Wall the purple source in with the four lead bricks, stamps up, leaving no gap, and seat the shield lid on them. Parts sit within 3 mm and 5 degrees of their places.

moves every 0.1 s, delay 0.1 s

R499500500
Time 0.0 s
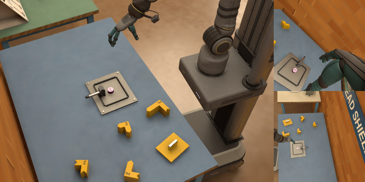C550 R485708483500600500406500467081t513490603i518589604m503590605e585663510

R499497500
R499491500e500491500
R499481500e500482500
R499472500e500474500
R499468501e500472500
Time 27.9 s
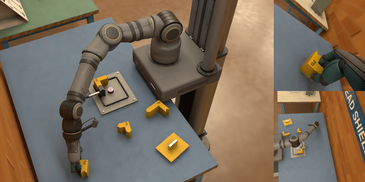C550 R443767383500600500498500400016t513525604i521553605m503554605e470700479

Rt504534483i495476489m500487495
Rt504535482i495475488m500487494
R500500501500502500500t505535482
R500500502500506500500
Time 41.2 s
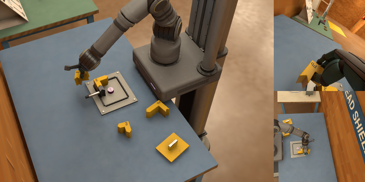C550 R438750482477597498497501600016t512524604i520553605m503552605e509656478

R491498547501545501500
R491498546500545501500
R491499545500543501500
R492499541500539501500t508535482i497480491
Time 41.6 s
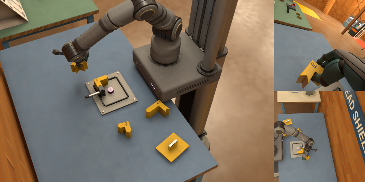C550 R435750498479597511547500588016t512524604i520553605m503552605e499662476

R494499534501532501500
R496498523501522501500
R498497513500512501500
R499497506t504535481m501489495
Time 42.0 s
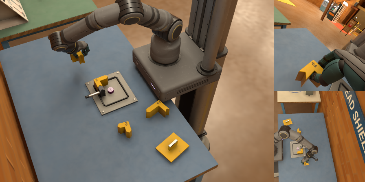C550 R433751510485597519578500563015t515524604i516553604m503551605e490668478

hold
hold
Rt502535482
hold
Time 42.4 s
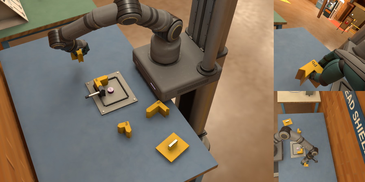C550 R433751511485597519581501559015t516524604i515554604m503550605e489668478

hold
Rt501535482 B492500500
B478500500
B465500500
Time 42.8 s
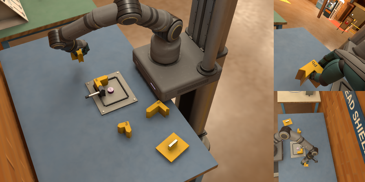C550 R433751511485597519580501559015t515524604i515554604m503550605e489668479

B462500500
Rt501535482 B472500500
B488502500
B498512500
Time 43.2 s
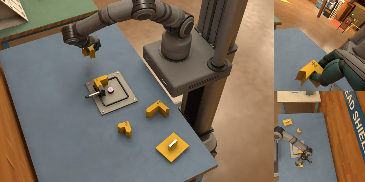C550 R446750518485597519580501559015t514525604i515554605m503551605e501668485

B501527500
B500543500
B500554501
B500559501
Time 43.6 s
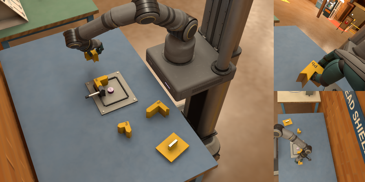C550 R449751509485597519580501559016t512525604i515554605m503552605e506668476

Rt503534483m501486494 B500558501
B500551500
B500538500
B500522500
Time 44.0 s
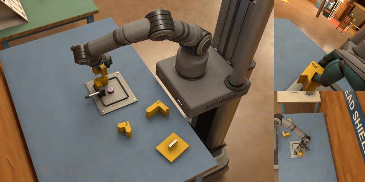C550 R460751488485597519580501560016t509525604i515554605m502553606e516668456

B495508500
B484501500
Rt507534483m502485492 B470499500
B462499500
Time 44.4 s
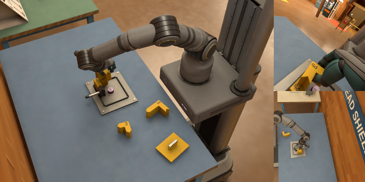C550 R464751484485597519580500560016t508525604i515553604m502553606e520668452

B465500500
B478500500
hold
hold
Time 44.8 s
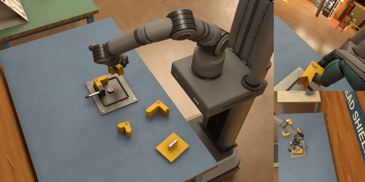C550 R477750490485597519580501560016t508525604i515553604m502553605e532668457

Rt508534483m502485493
hold
hold
hold
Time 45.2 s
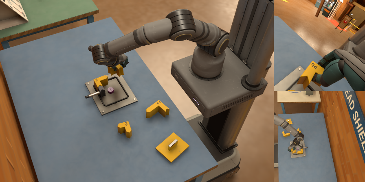C550 R476751490485597519580501560016t509525604i516553604m503553605e532668457

Rt509534483
Rt510534483
Rt511534483
Rm500487494
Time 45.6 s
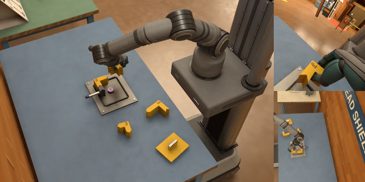C550 R476751490485597519580501560016t512524604i516553604m504552605e532668457

Rt505534483m500489495
Rt499533483
hold
hold
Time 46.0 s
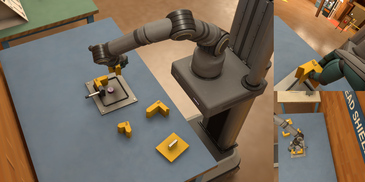C550 R476751490485597519580501560015t518524604i515554604m503549604e532668457

hold
R500499500501499500500
R500502499502498501500
R500510497504494501500
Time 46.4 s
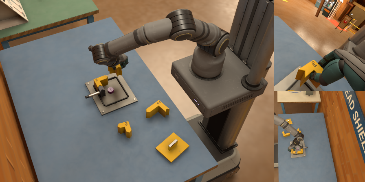C550 R476751490485597519580501560015t516524604i515554604m503550605e532668457

R501517496507491501500
R501522495509488501500
R501522494509487502500
R500517495507490502500
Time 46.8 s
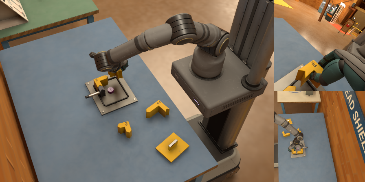C550 R476756489482595524575497566015t515524604i515554604m503550605e532671454

R501511497505493502500
hold
hold
hold
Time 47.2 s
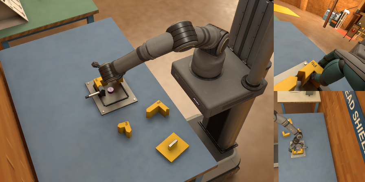C550 R476762488478593529568493573015t514524604i515553604m503551605e533674450

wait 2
R499498500500501500500
R499498500500503501500
R498499499500505502500
R497499499499507502500
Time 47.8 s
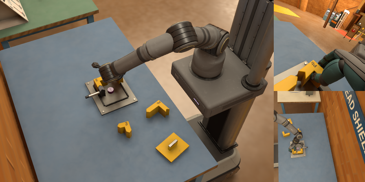C550 R476762488478593529569493572015t514524604i515553604m503551605e533675450

R496500499499507502500
R496500499499507502500
R495500499
R496500498
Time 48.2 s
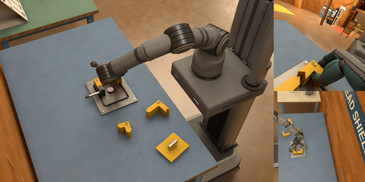C550 R475763488479593530574495567015t514524604i515553604m503551605e531676450

R496501498
R498502499
R499503500
R500504500
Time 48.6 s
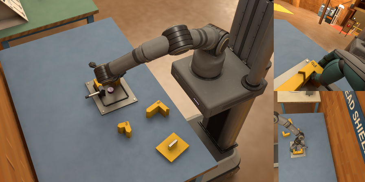C550 R473764487479593531576496565015t514524604i515553604m503551605e530678450

R500503500
R500502500
Rt504533483
hold
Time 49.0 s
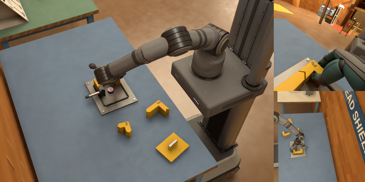C550 R473765487478593530575496565015t514524604i515554604m503551605e529679450

Rt503533483
Rt502533483
Rt501533483
hold
R500502501t500518494i501489497m501494498
R500501501t501500500i500499500m500499500
Rt500499500i500501500m500501500
R499500500t500499500i499502500m500502500
R499499500t500499500i500502500m500503500
Rt500498500i500503500m500503500
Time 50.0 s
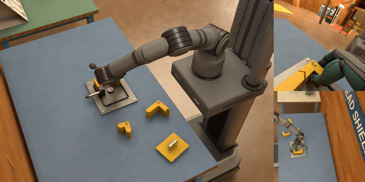C550 R473765487478593530575496565020t515522604i515556605m503553605e529679450

R500497501t499492500i501509500m500510500
R500496501t499485499i501514500m500514500
R499491500t499488499i502513500m500513500
R499483499499499499500t499493500i502506500
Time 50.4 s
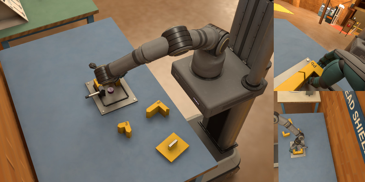C550 R473765487478593530575496565041t514512604i516567605m503564605e529679450

R496476495497496497500t499499500i501501500
R492473488492491493500m501501500
R487476479487486488500
R481484471483480483500
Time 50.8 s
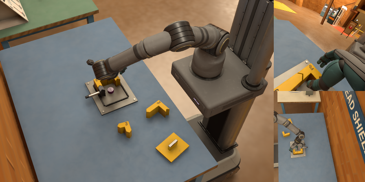C550 R472757484481595525571496570048t513509604i517570605m503569605e531675451

R479492468482478480500
R479499468483478480500
R483502475486482483500
R488502483490488489500
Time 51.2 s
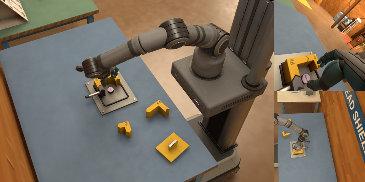C550 R466755473499600503552498585048t513509604i517570605m504569605e527676455

R494501491495493494500
R497500496
R499499499499499499500
hold
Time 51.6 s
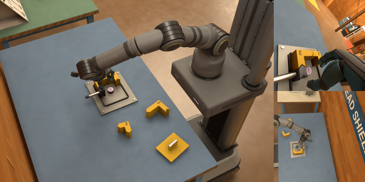C550 R464755470507600497544499590048t513509604i517570605m504569605e524679457

hold
R500500500
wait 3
R500500500
hold
hold
R500500500 B500503500
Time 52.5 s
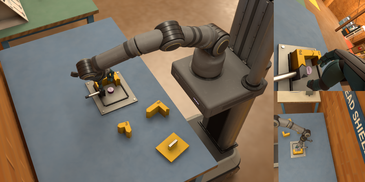C550 R464755469507600497544500590048t513509604i517570605m504569605e523679457

B500513500
B500528500
B500543500
B501554500
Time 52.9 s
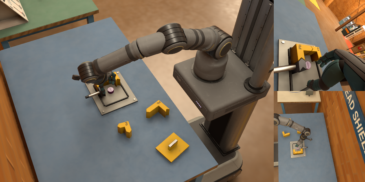C550 R467755463507600496544500590048t513509604i517570605m504569605e526679452

B501561500
B501564500
B500563500
B500558500
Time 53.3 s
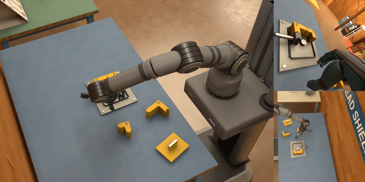C550 R478755440507600497544500590048t513509604i517570605m504569605e536679431

B500550500
B500538500
B500523500
hold
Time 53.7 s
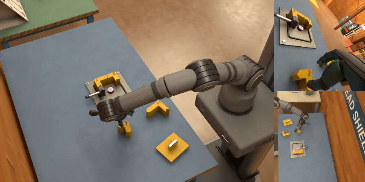C550 R486755423507600497544500590048t513509604i517570605m504569605e545679412

hold
hold
hold
hold
